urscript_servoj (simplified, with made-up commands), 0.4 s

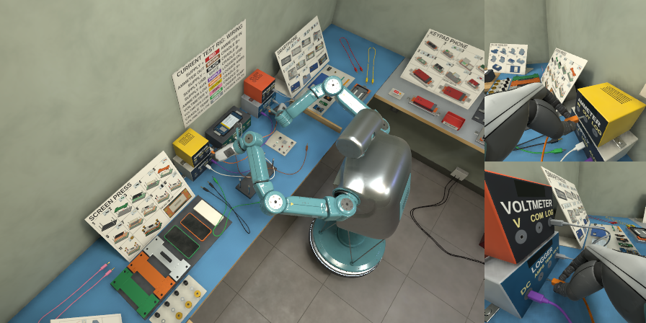R joints 136 14 -125 89 -106 95 3, 689 -203 42, 63 -11 -77, -17 -99 0, 1, tips 17 34 125, 16 56 126, 7 45 62. L joints 124 36 -80 83 -135 97 -51, 756 279 200, 65 -16 -74, -23 -97 0, 0, tips 16 -36 124, 16 -57 125, 7 -45 62. Torso joints 89. Base. Camera 221 945 1474, 27 -46 -85, -87 -49 -1
right: servoj([2.3669, 0.2420, -2.1848, 1.5549, -1.8489, 1.6642, 0.0583])
right: rq_move(253)
right: set_thumb([0.017, 0.034, 0.125])
right: set_index([0.016, 0.056, 0.126])
right: set_middle([0.007, 0.045, 0.062])
left: servoj([2.1607, 0.6218, -1.4030, 1.4534, -2.3583, 1.6856, -0.8931])
left: rq_move(254)
left: set_thumb([0.016, -0.036, 0.124])
left: set_index([0.016, -0.057, 0.125])
left: set_middle([0.007, -0.045, 0.062])
set_torso([0.089])
set_base([0.000, 0.000, 0.0000])

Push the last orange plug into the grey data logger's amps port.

right: servoj([2.3658, 0.2413, -2.1845, 1.5516, -1.8489, 1.6637, 0.0575])
right: rq_move(255)
right: set_thumb([0.017, 0.043, 0.122])
right: set_index([0.017, 0.047, 0.123])
right: set_middle([0.007, 0.044, 0.063])
left: servoj([2.0993, 0.5333, -1.4477, 1.3930, -2.3865, 1.7367, -0.7968])
left: rq_move(255)
left: set_thumb([0.016, -0.045, 0.122])
left: set_index([0.017, -0.049, 0.122])
set_base([0.000, 0.000, -0.0001])
